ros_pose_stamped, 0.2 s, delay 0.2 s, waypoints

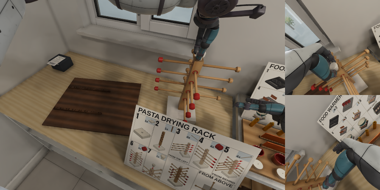R 655 -281 237, 45 81 -38, 67 -58 -46, 119, tips 22 -13 152, 30 130 154, 6 130 155. L 719 -51 396, 2 0 -100, -100 0 -2, 23, tips 21 -37 153, 34 -83 155, 9 -77 154. Base. Head 17 48. Camera 189 23 686, 64 19 -74, 29 -96 0
right_pose: {position: {x: 0.6546, y: -0.2814, z: 0.2367}, orientation: {x: -0.799, y: -0.225, z: -0.392, w: 0.396}}
right_gripper: {position: 0.1190}
right_thumb: {thumb_x: 0.0217, thumb_y: -0.0134, thumb_z: 0.1516}
right_index: {index_x: 0.0298, index_y: 0.1297, index_z: 0.1535}
right_middle: {middle_x: 0.0060, middle_y: 0.1301, middle_z: 0.1547}
left_pose: {position: {x: 0.7187, y: -0.0509, z: 0.3962}, orientation: {x: -0.708, y: 0.706, z: -0.007, w: 0.006}}
left_gripper: {position: 0.0225}
left_thumb: {thumb_x: 0.0214, thumb_y: -0.0374, thumb_z: 0.1528}
left_index: {index_x: 0.0341, index_y: -0.0832, index_z: 0.1551}
left_middle: {middle_x: 0.0093, middle_y: -0.0774, middle_z: 0.1543}
base: {forward: 0.0000, left: 0.0000, turn_left: 0.000}
head: {pan: 0.291, tilt: 0.835}

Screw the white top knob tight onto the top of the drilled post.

right_pose: {position: {x: 0.6548, y: -0.2817, z: 0.2367}, orientation: {x: -0.799, y: -0.225, z: -0.391, w: 0.396}}
right_gripper: {position: 0.1178}
right_thumb: {thumb_x: 0.0220, thumb_y: -0.0135, thumb_z: 0.1517}
right_index: {index_x: 0.0297, index_y: 0.1299, index_z: 0.1538}
right_middle: {middle_x: 0.0061, middle_y: 0.1297, middle_z: 0.1545}
left_pose: {position: {x: 0.7191, y: -0.0512, z: 0.3965}, orientation: {x: -0.709, y: 0.706, z: -0.008, w: 0.006}}
left_gripper: {position: 0.0081}
left_thumb: {thumb_x: 0.0267, thumb_y: -0.0522, thumb_z: 0.1491}
left_index: {index_x: 0.0311, index_y: -0.0681, index_z: 0.1510}
left_middle: {middle_x: 0.0093, middle_y: -0.0762, middle_z: 0.1542}
base: {forward: -0.0002, left: 0.0000, turn_left: 0.000}
head: {pan: 0.285, tilt: 0.835}
